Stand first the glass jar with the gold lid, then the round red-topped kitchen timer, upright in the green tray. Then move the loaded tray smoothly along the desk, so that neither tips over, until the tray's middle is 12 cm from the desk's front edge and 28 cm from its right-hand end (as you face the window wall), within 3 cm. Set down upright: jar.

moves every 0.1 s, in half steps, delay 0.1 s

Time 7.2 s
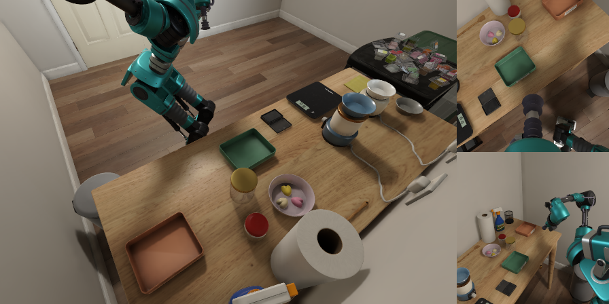C553 R485563397513580442402501480040e416535394

hold
R505502488502500498500
R514504469508500494500
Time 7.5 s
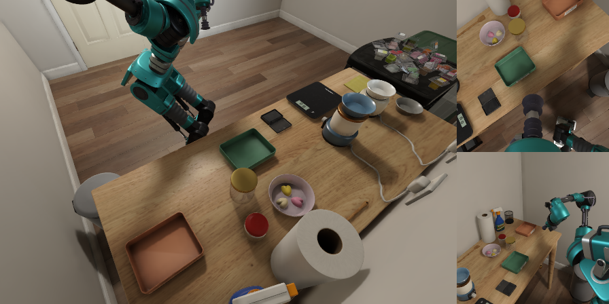C553 R485563396513581442402502480040e416536394

R523506443515500489500
R533510422519500485500e498542468
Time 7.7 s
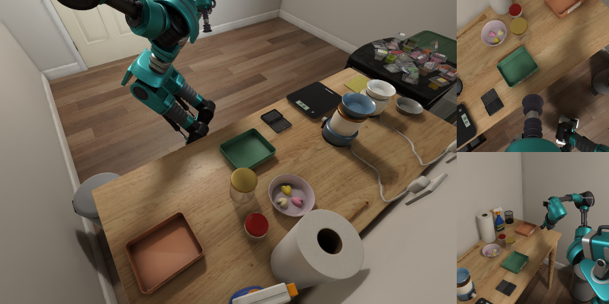C553 R488563390516583447402507480040e416540390

R536518408521500485500e498540472
R536524402519500485500e506544466
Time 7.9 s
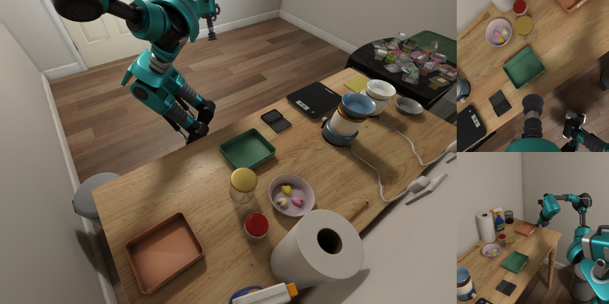C553 R492565380521586454403514481040e416544387

R534534402517502487500
R532544404515502491500
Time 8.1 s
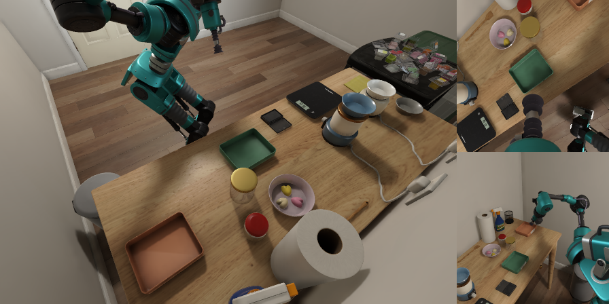C553 R496569369525588460403520483040e418549382

R531552410512500495500
R529560414510500497500
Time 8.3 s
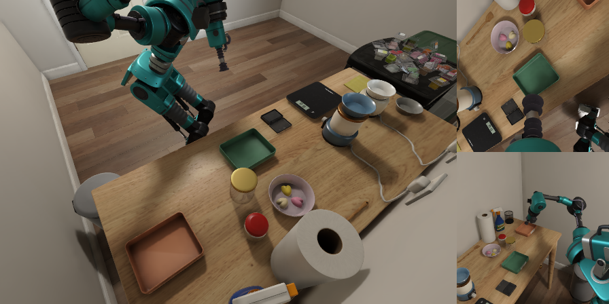C553 R499574359527590465404523484040e420554379

R527568417508500498500
R527574423508500500500
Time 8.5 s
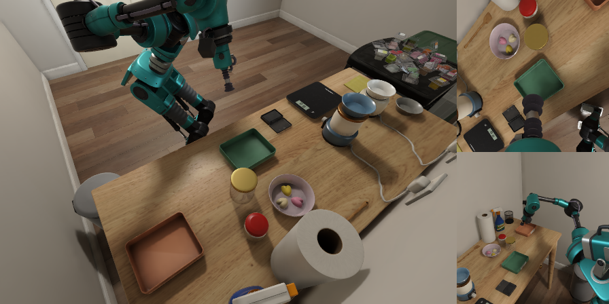C553 R502582350527591469404524485040e423558376

R526580429506498504500
R524582435502498506500
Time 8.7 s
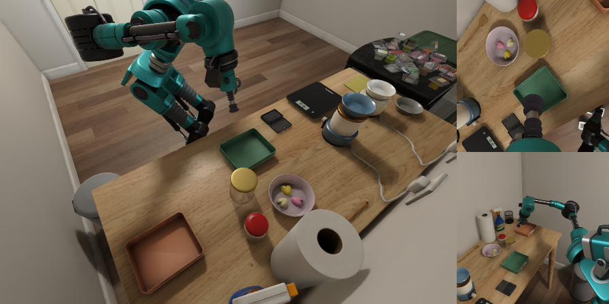C553 R505590343526592472404523485040e427562373

R522584441502496508500
R521586447499494512500
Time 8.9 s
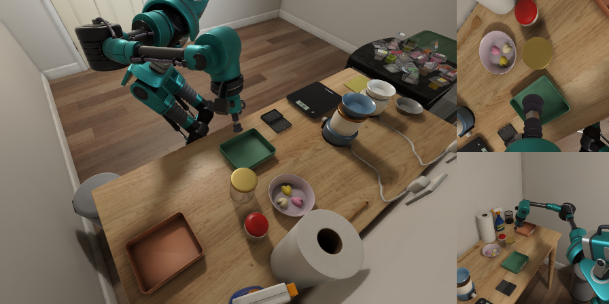C553 R508599336524593473403520484040e431566371

R521586453497494512500
R521582457497494512500
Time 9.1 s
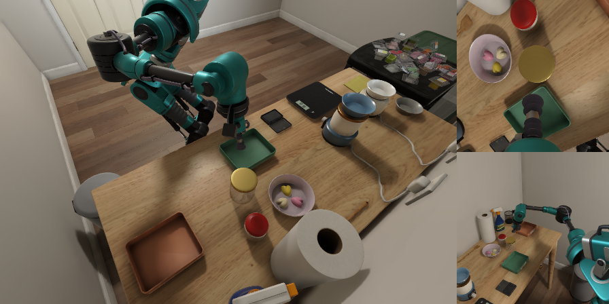C553 R510609331520594473403515482040e436571369

R516570465499496512500
R511552477500496508500
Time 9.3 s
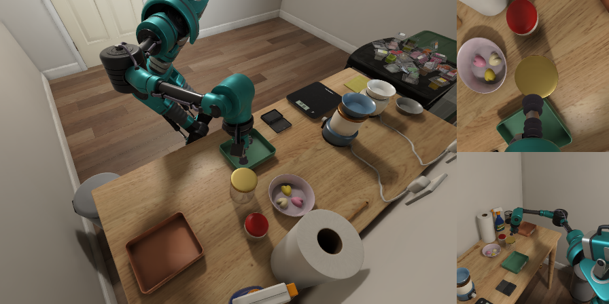C553 R512617327516595473403511480040e441578368

R507528488498498504500
R502510496
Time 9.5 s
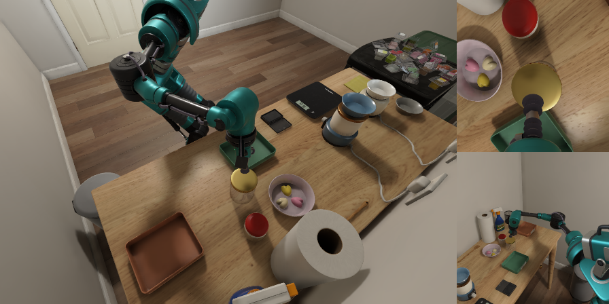C553 R513621325515595473403509479040e443581367

hold
hold
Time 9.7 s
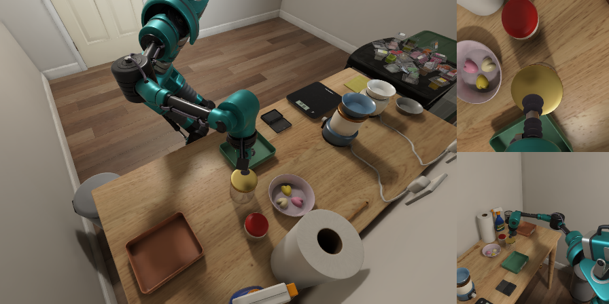C553 R513621325514595473403509479040e443581367

R500500500502500502460
R500508496508500504500
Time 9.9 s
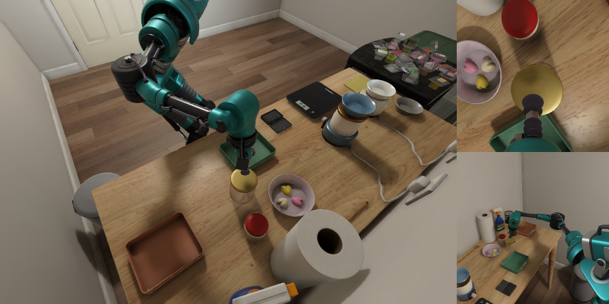C553 R513621325514595473403508479040e443581367

R500516494516500507500
R500522494519500511500
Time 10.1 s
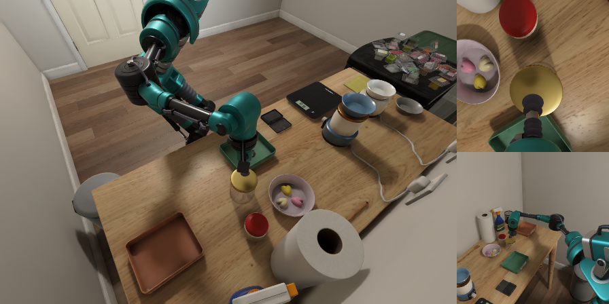C553 R513623324512597479402507479000e446585367

R500524496521500511500
R500520498515500509500
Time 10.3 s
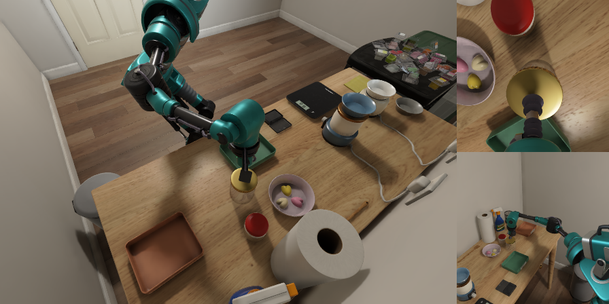C553 R513625324507599487402504480000e451589367

R500516498508500504500
R500512500504500502500
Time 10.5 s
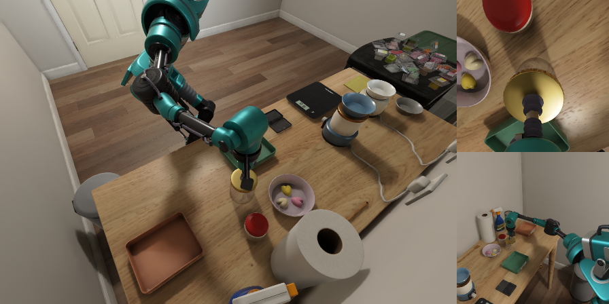C553 R513627324505599490402503480000e453591368

R500510500
R500502500
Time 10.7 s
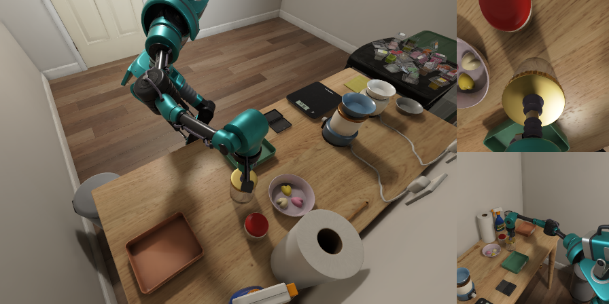C553 R513628324505599491402503480000e454591368

R500492500
R500470498
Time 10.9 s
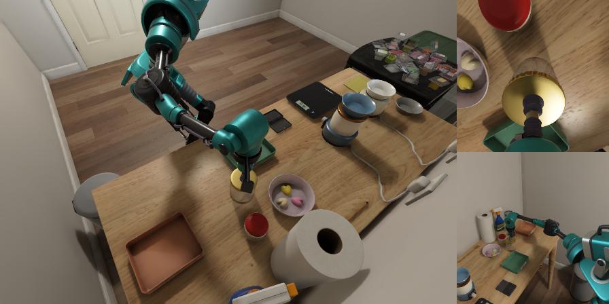C553 R513627324505600491402503480000e454591368

R500448498
R500446500
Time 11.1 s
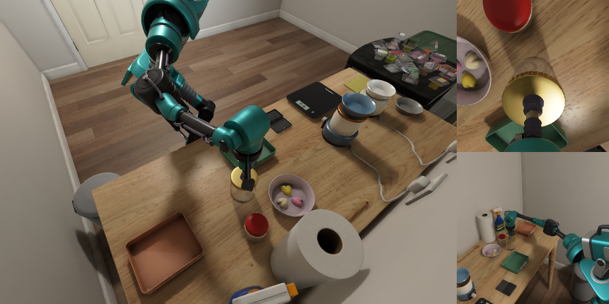C553 R513622323505599491402503480000e454590367

R500458502
R500478500
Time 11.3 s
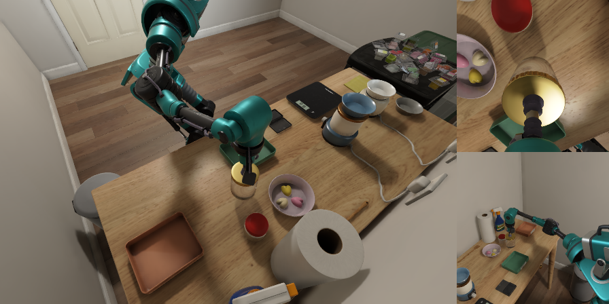C553 R513617324505599491402503480000e455589367

R500492500
hold
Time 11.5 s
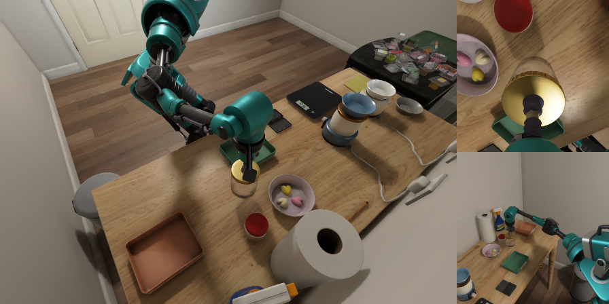C553 R513616323505599491402503480000e455589367

hold
R505500516500494500500
R510500537500488500500
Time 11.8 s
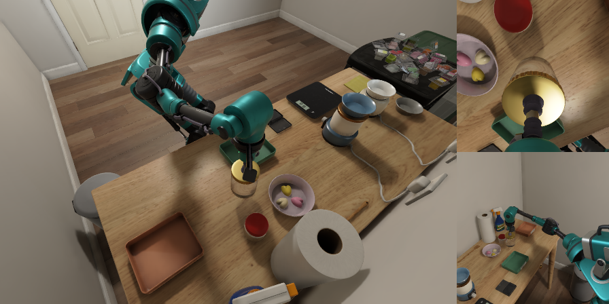C553 R513616324505599491402503479000e455589367

R515498557500482500500
R518498573502476502500
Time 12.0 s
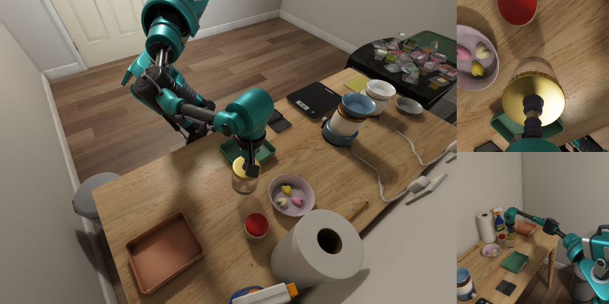C553 R514616329505599491404503474000e452588367

R521500587504472502500
R522500596504470502500
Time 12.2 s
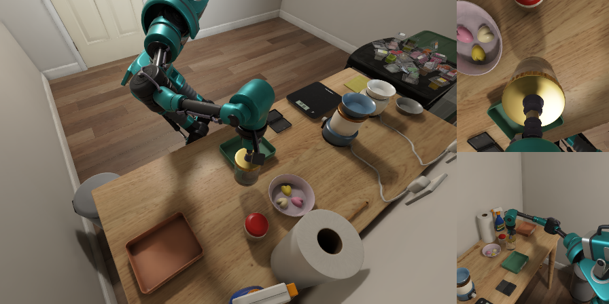C553 R516616338505600492407502465000e451588367

R524498600504468502500
R524498598504468502500
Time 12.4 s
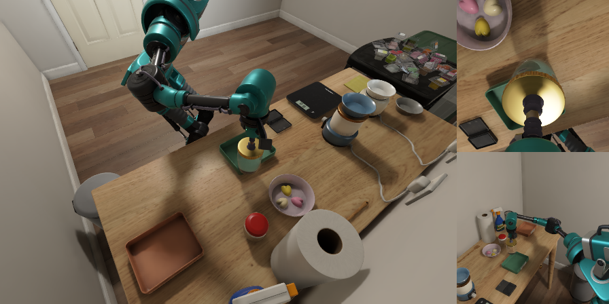C553 R519616348505600493411501454000e450588367

R523500590504470500500
R519500577502474500500
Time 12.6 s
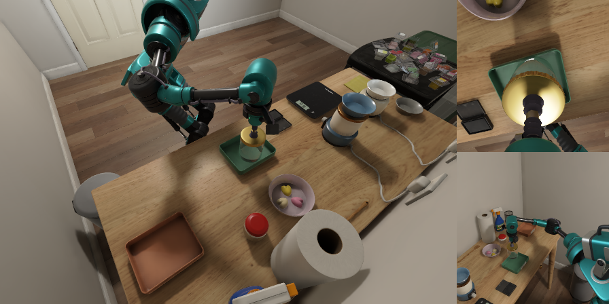C553 R521616359505600495417501444000e452590367

R515498557502482500500
R510498537502488500500
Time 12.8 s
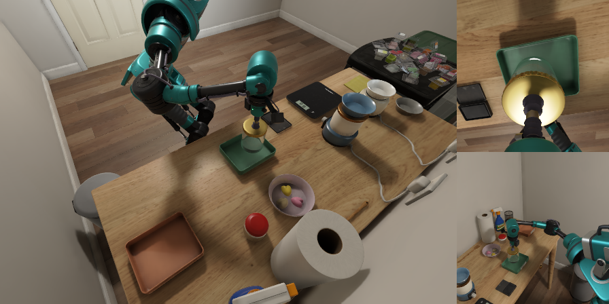C553 R523616367505600496423501436000e454592368

R505498516
R502500506
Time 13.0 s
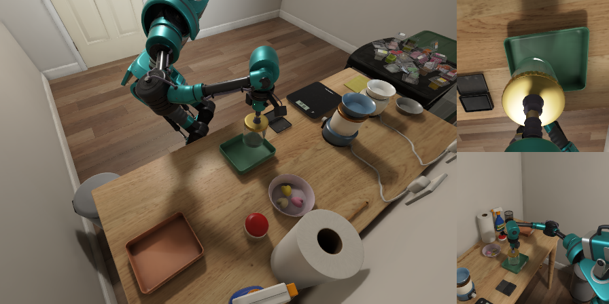C553 R524616370505600497425502434000e455592368

hold
hold
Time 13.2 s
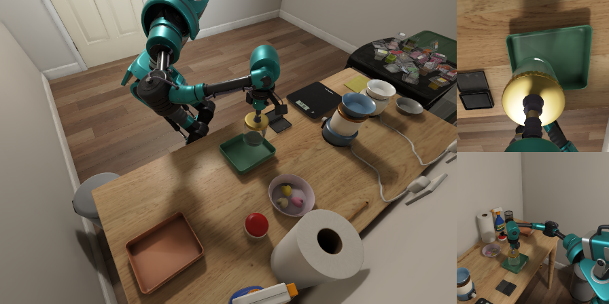C553 R524617370505600497425502434000e455592368

R498518500
R498536500
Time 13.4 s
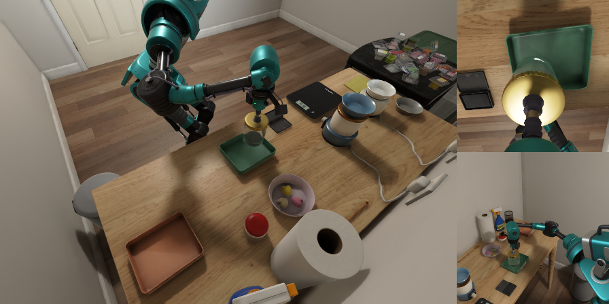C553 R524617370505600497425502434000e454592368

R498542500
R500538500
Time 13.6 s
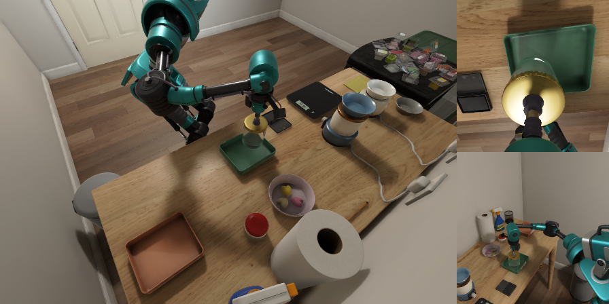C553 R524622370505600497425502434000e453593368

R500528500
R498518500500500500530
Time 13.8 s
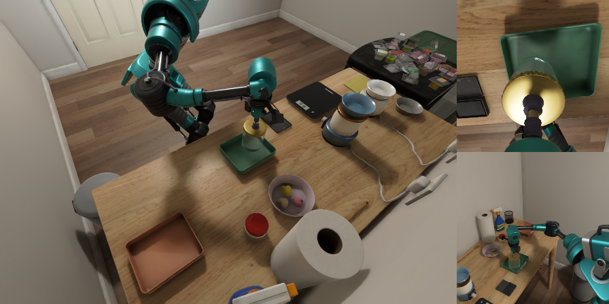C553 R524626370505600497425502434000e452593368

R498508500
hold
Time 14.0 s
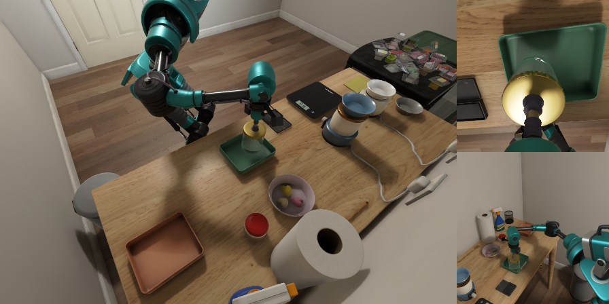C553 R524627370505600497425502434000e452593368

hold
hold
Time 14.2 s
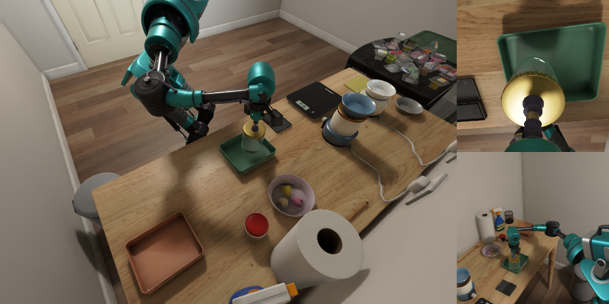C553 R524627370505600497425502434040e452593368

hold
R500502500
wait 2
R496480502
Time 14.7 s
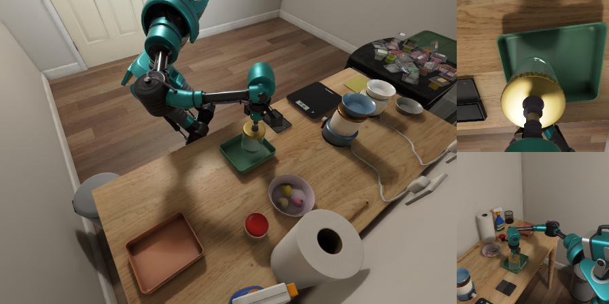C553 R523627370505600497425502434040e452593368

R492464498496496498500
R485466481486490493500
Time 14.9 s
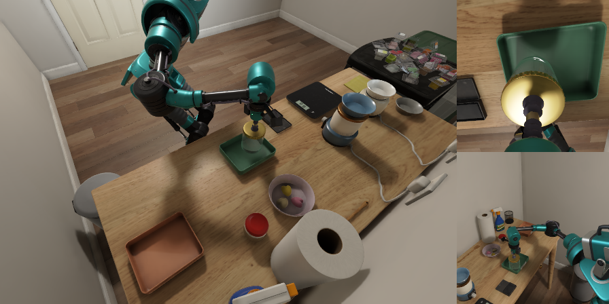C553 R523625370505600497425502433040e451591368

R480480463479484489500
R479494455475478486500
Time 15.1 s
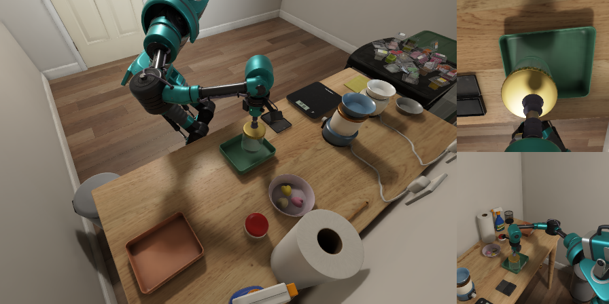C553 R521621367509599490429500430040e446586367

R479504453475476486500
R479510451475478486500e451430511
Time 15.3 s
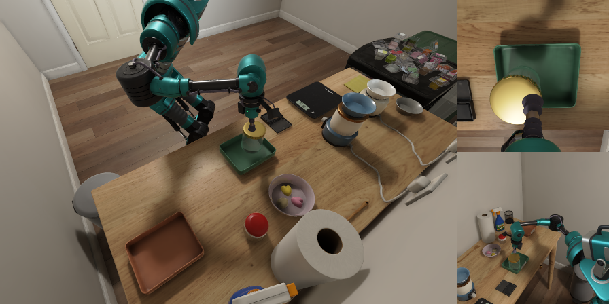C553 R519621362515597482435496424040e440577368

R479510451475478486500
R479510449475478486500
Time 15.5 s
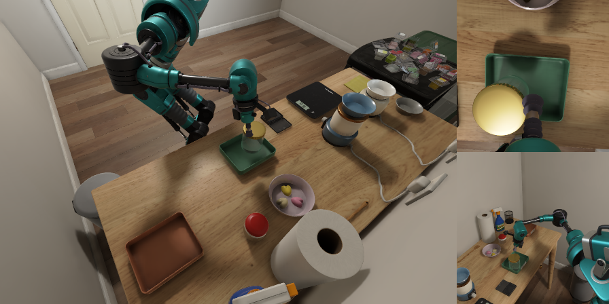C553 R517623357522594474441491419040e436571369

R479510451475478486500
R479510451475478484500
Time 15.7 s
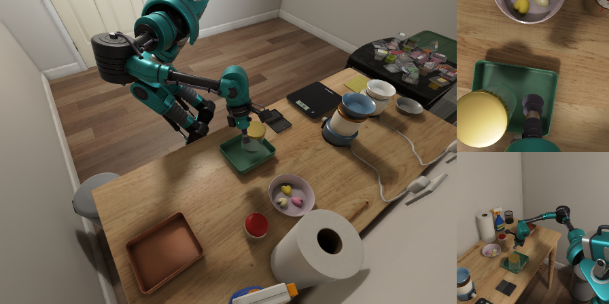C553 R514624351529590467448486416040e432566371

R481510451475478484500
R481508451473478486500
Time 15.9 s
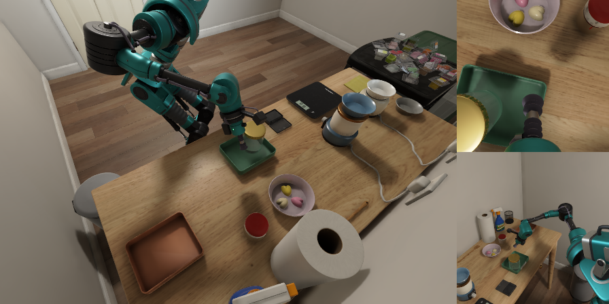C553 R512625346537585462454481413040e429562373

R481510451473478486500
R479510453475478486500
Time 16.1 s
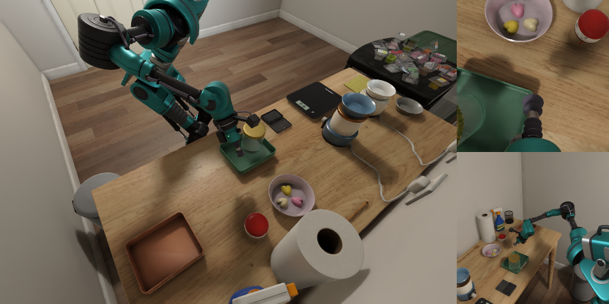C553 R510626340545578456460474412040e427560374

R479510451475478486500
R481510451475478486500
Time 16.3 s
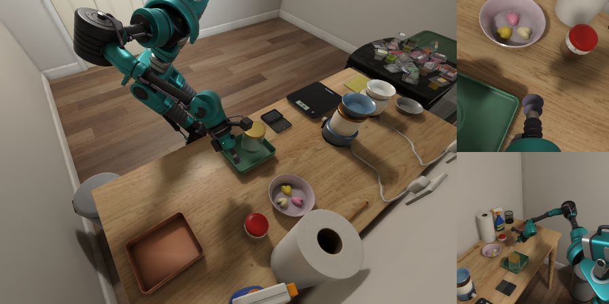C553 R507627335552571453466467412040e425560375

R481510451475478484500
R479510451473478484500
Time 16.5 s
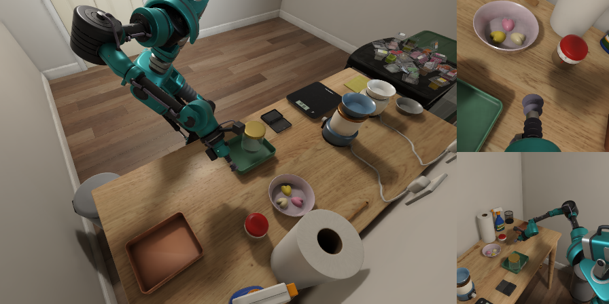C553 R505628329560564452472460413040e425560375

R479510451473478486500
R481510449475478486500
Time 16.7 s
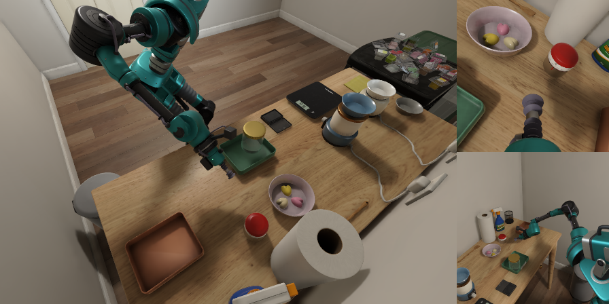C553 R503630324568555451477453415040e426561374

R483510449475478486500
R487512449475480484500
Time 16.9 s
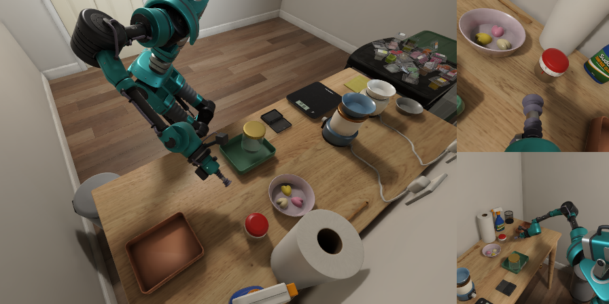C553 R501631318574547452481446418040e427563373

R495516450473482482500
R511522449475484480500
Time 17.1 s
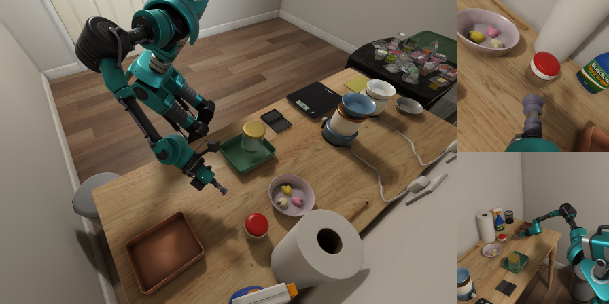C553 R500632313580537454484439422040e429569371

R527526452477488479500
R532524464483494483500
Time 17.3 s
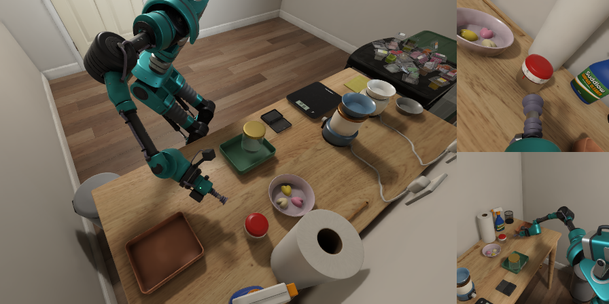C553 R502635307586527456483434427040e434577369

R531518478491498487500
R519510491
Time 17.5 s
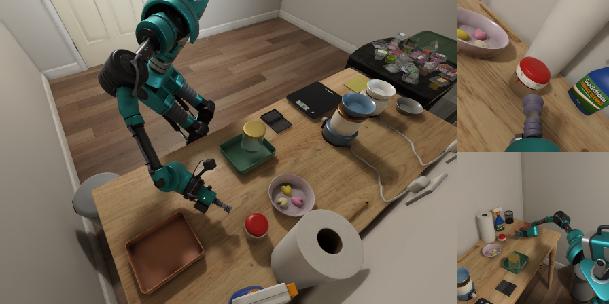C553 R505637304588520457481431430040e438583368

hold
hold
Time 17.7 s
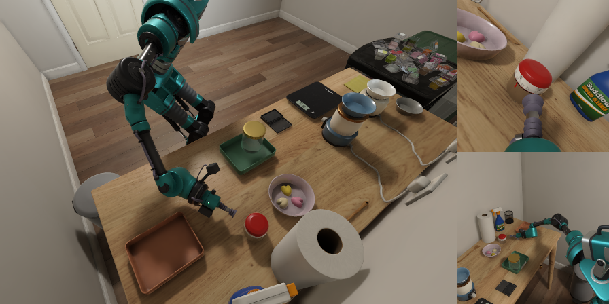C553 R507638303588518456480431431040e438584368

R517502491500500500460
R531506486
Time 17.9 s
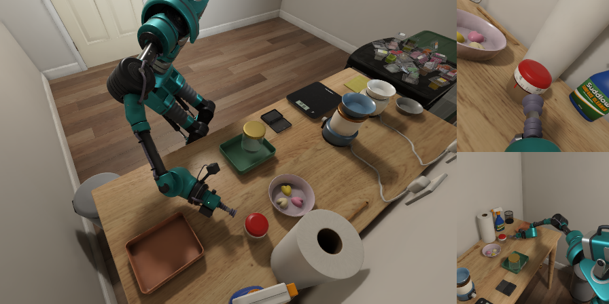C553 R507638303588518456480431431040e439585368

R531506486
R523502489
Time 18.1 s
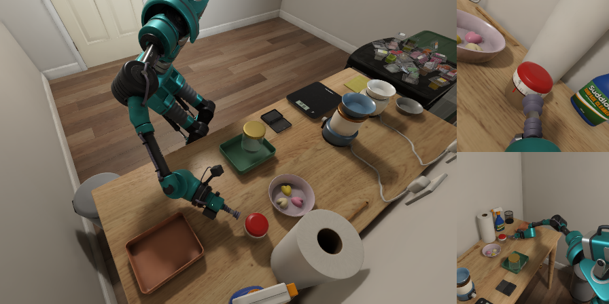C553 R511639301588518457480431431000e442588368

R517502491
R512500493
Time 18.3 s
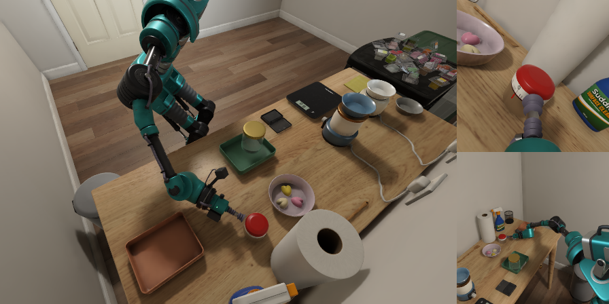C553 R513639300588518457480431431000e443589367

R506494498
R500486500
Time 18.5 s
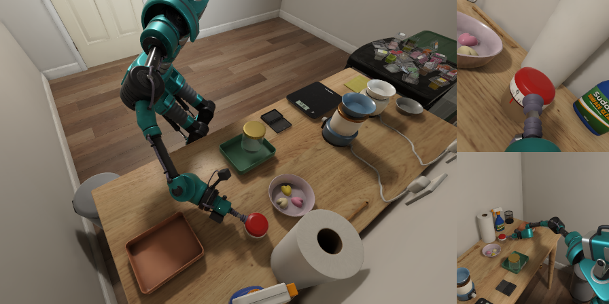C553 R514639299588518457480431431000e444589367

R498466500
R498452502
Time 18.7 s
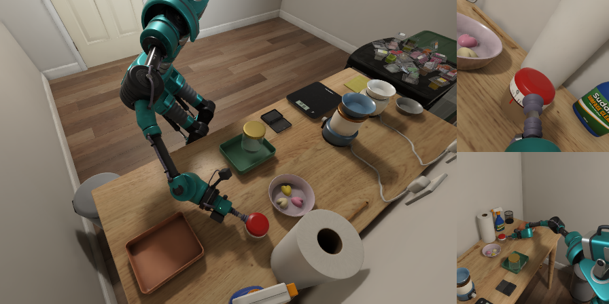C553 R514637299588518456480431431000e442587367

R498452502
R498462500
